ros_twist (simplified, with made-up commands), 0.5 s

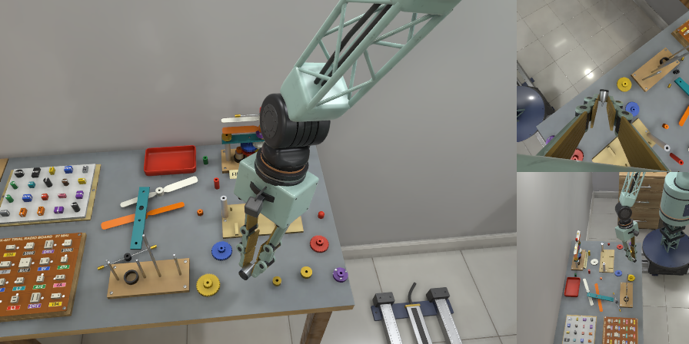R 372 -658 103, 28 7 -96, 24 -97 0, 21. Base. Camera 600 -331 879, -37 -51 -78, -81 58 1

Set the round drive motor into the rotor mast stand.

twist: {linear: {x: 0.024, y: 0.002, z: 0.070}, angular: {x: 0.25, y: -0.26, z: -0.61}}
gripper: {position: 0.000}
cmd_vel: {linear: {x: 0.000, y: 0.000}, angular: {z: 0.000}}
